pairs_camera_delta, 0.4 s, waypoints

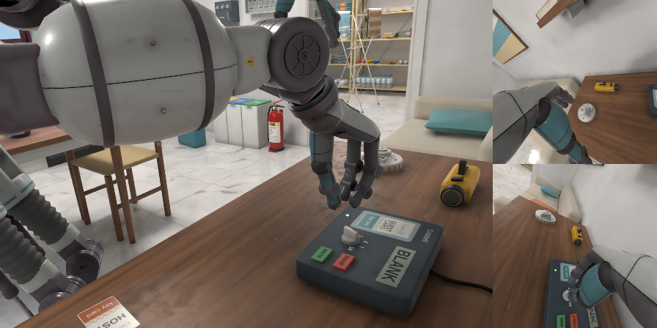R 150 48 580, 6 94 34, 89 -21 41, 9, tips 21 43 153, 33 72 155, 9 73 155. L 129 -280 849, 6 94 34, -99 9 -9, 119, tips 22 14 152, 30 -130 154, 6 -130 154. Camera 1147, -6 -94 -34

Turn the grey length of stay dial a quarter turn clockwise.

R: position x=-73 y=-57 z=+11 rotation rx=+0.7 ry=+12.1 rz=+4.7 grip=+30 thumb thumb_x=+0 thumb_y=-17 thumb_z=+0 index index_x=+0 index_y=+17 index_z=+0 middle middle_x=+0 middle_y=+16 middle_z=+0 | L: position x=+0 y=+0 z=+0
